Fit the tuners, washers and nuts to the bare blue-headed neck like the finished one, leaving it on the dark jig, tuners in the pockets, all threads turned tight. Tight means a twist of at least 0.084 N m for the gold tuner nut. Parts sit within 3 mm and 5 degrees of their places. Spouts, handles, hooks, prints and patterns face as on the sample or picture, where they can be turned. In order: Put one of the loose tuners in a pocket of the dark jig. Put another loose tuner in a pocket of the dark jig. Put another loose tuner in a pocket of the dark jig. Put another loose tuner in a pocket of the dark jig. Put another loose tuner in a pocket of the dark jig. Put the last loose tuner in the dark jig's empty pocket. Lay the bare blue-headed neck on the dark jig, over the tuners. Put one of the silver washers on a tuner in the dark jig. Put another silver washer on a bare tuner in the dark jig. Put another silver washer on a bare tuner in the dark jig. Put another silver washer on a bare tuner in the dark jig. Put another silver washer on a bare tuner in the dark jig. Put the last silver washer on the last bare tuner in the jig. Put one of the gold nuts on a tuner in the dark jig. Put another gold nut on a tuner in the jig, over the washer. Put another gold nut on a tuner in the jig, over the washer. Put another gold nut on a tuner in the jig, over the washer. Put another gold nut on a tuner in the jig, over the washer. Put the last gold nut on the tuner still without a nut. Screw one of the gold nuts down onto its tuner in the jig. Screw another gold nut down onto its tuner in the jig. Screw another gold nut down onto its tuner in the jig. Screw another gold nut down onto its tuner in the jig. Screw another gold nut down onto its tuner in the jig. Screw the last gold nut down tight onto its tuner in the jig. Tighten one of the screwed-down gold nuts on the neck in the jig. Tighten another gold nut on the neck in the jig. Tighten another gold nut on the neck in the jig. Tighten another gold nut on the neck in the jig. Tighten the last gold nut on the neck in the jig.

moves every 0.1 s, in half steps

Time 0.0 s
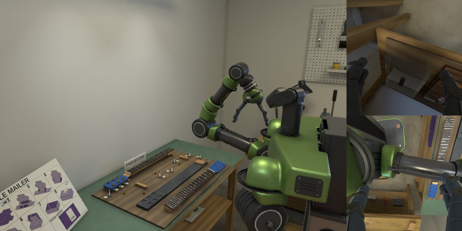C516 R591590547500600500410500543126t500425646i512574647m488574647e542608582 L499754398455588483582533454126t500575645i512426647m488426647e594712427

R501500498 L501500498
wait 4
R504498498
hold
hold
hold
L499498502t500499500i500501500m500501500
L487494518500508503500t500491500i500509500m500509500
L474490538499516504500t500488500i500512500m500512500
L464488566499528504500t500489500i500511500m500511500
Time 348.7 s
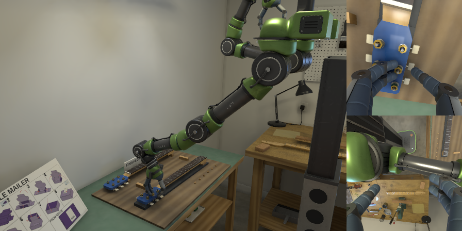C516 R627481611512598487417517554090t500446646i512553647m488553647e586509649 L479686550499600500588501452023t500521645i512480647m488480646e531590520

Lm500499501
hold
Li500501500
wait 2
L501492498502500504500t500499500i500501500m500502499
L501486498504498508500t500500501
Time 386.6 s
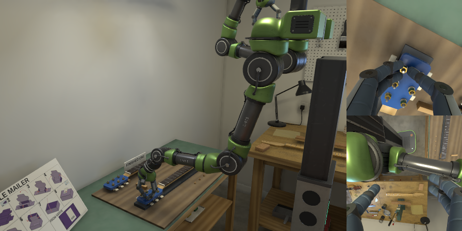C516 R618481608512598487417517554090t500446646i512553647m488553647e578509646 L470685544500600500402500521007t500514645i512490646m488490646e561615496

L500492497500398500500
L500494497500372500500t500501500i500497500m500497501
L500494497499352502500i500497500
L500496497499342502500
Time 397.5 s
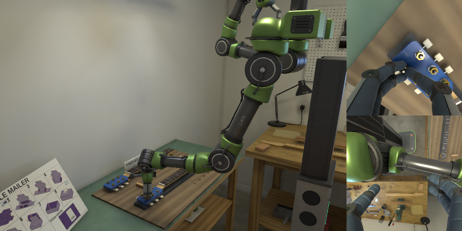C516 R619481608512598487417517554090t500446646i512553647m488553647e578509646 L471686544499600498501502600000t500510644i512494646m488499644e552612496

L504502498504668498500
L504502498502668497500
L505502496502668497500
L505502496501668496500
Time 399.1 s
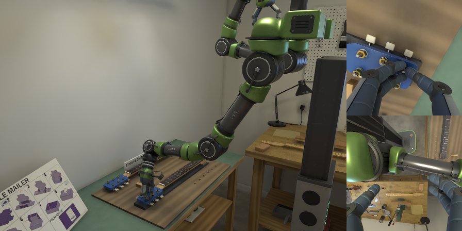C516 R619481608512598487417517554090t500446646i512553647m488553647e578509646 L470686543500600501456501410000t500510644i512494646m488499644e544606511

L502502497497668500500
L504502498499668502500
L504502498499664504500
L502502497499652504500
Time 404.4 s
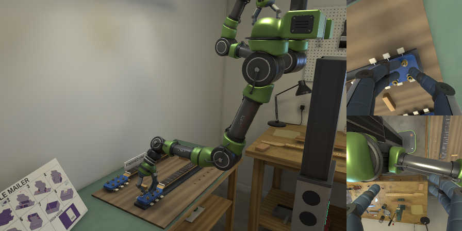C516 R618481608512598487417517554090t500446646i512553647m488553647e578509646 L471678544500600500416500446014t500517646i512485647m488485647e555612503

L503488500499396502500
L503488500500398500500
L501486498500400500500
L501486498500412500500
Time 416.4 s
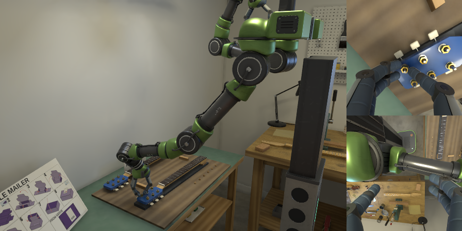C516 R610481612512598487417517554090t500446646i512553647m488553647e569509651 L462685550499600499591501542012t500515646i512486646m488486647e521600512

L503498500503332500500
L503498500503332500500
L502498501503334500500
L502498501504334501500
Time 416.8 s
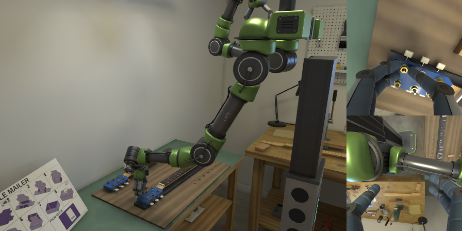C516 R610481612512598487417517554090t500446646i512553647m488553647e569509651 L462685550501600498523502597012t500515646i512486646m488486647e535609504

L500500500503334502500
L500502500502342504500
L500504500502354504500
L497504500502370504500
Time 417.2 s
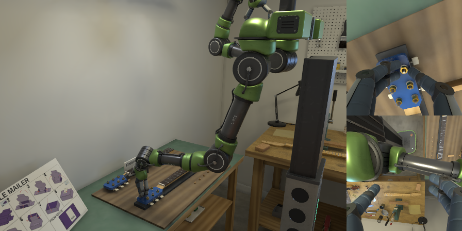C516 R610481612512598487417517554090t500446646i512553647m488553647e569509651 L462686549502600499442502582012t500515646i512486646m488486647e548614500

L497502500502408504500
L499500502502448504500
hold
hold
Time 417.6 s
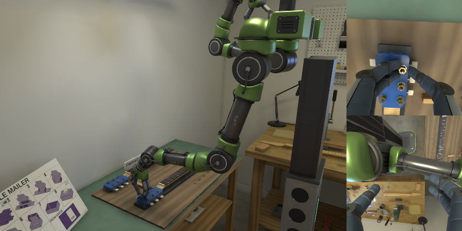C516 R610481613512598487417517554090t500446646i512553647m488553647e569509651 L462686550500600500420500560012t500515646i512486646m488486647e552615500

L501498498
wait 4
L504498498
hold
hold
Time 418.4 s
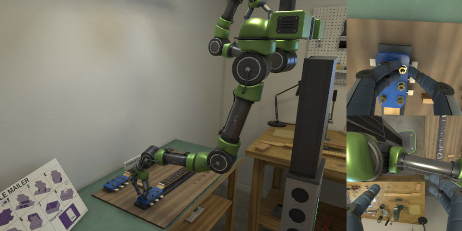C516 R610481612512598487417517554090t500446646i512553647m488553647e569509651 L462686550500600500420500560012t500515646i512486646m488486647e552615500

hold
Lt500495500i500504500m500504500
Lm500505500
Lt500495500i500505500m500505500
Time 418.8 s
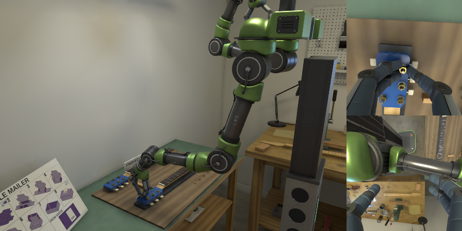C516 R610481612512598487417517554090t500446646i512553647m488553647e569509651 L462686550500600500420500560006t500512646i512489647m488489647e552615500

Lt500500499i500505500m500505500
Lt500498499i500501500m500501499
Lt500494498i500502499m500503499
Lt500491497i500504498m500505498
hold
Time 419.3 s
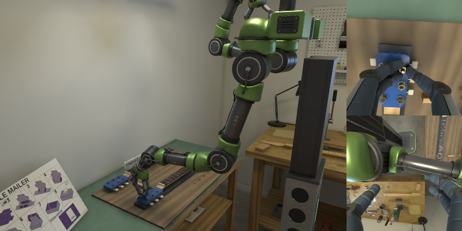C516 R610481612512598487417517554090t500446646i512553647m488553647e569509651 L462686550500600500420500560003t500511645i512490647m488491647e552615500

L501500498500502500500
L502500497500518500500i500505498
L502500497500542500500
L505502496500576500500
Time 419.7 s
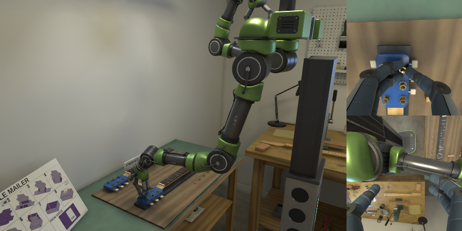C516 R610481613512598487417517554090t500446646i512553647m488553647e569509651 L462686550500600500428500569002t500510645i512491646m488492646e552615500

L504502498500606500500
L504502498500630500500
L504500498500648500500
L501500498503660500500
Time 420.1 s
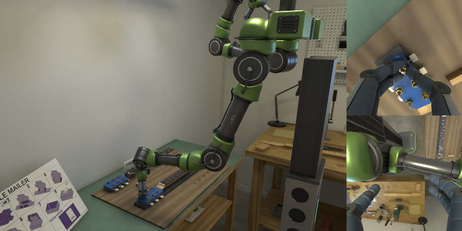C516 R610481613512598487417517554090t500446646i512553647m488553647e569509651 L463686550500600498487502599001t500510645i512491646m488492646e545613501

L502500497503666500500
L502500497504668498500
L504500495502668497500
L504498495501666496500
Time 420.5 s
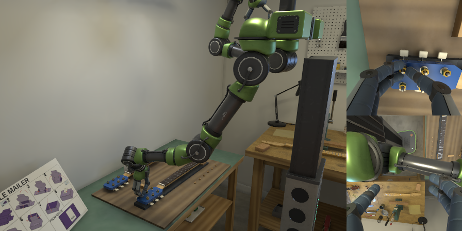C516 R610481613512598487417517554090t500446646i512553647m488553647e569509651 L463686550499600499570501572001t500511645i512492646m488492646e530606506

L504498495500666497500
L504498495500666497500
L504498495500666497500
L502498494498668496500
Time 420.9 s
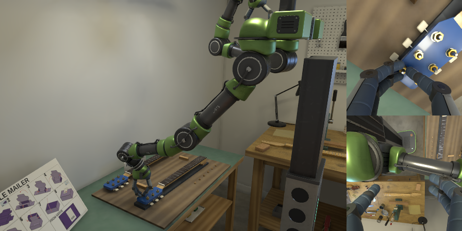C516 R610481613512598487417517554090t500446646i512553647m488553647e569509651 L463686549499600501600501491001t500511645i512492646m488492646e519597514

L502498494497668498500
L501498496498668499500
L501498496497668500500
L501498496497668500500
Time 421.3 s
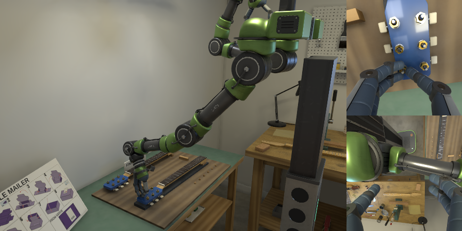C516 R610481612512598487417517554090t500446646i512553647m488553647e569509651 L463686549500600502555502416001t500510645i512492646m488492646e520596520

L500498497497668500500
L500498497497668500500
L500498497496668502500
L500498497498668503500
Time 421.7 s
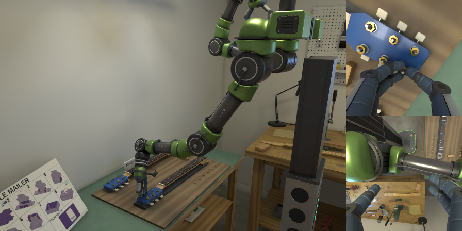C516 R610481612512598487417517554090t500446646i512553647m488553647e569509651 L462686549501600501469502405001t500510645i512492646m488492646e533605517

L501498498498668503500
L501498498499668504500
L502498501499668504500
L500498500499658504500
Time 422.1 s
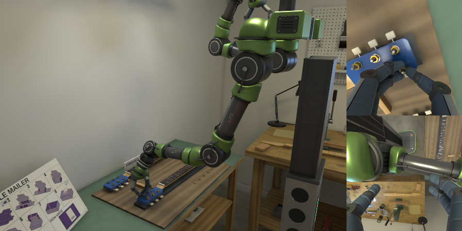C516 R610481612512598487417517554090t500446646i512553647m488553647e569509651 L462686549502600500406502466001t500511645i512492646m488492646e546612508

L500498500502646504500
L500498500502630504500t500495498i500502499m500502499
L501498498502590504500t500498500i500501500m500501500
L500498497502546504500t500501500i500499500m500499500
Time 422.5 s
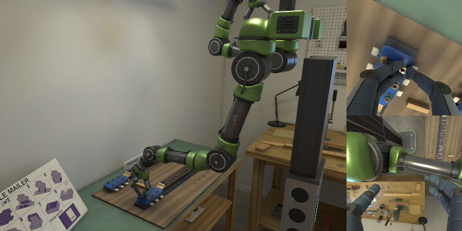C516 R610481612512598487417517554090t500446646i512553647m488553647e569509651 L462686549501600499404501529002t500511646i512491646m488492646e552615501

L501496498502502504500t500502500i500498500m500498500
L500494497502470501500t500503500i500497500m500496500
L502492497500434500500t500503500i500497500m500496500
L501492496500402500500
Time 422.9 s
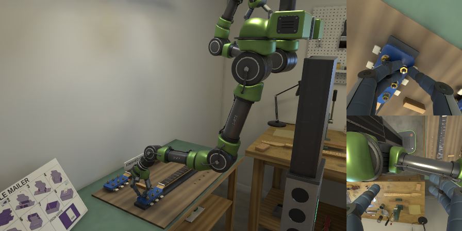C516 R610481612512598487417517554090t500446646i512553647m488553647e569509651 L462686549501600500401501513009t500515646i512489646m488489646e552615501

L500492497500374500500i500498500m500497500
L500494497499354502500
L498496499499342502500i500498500
L500496497498336503500
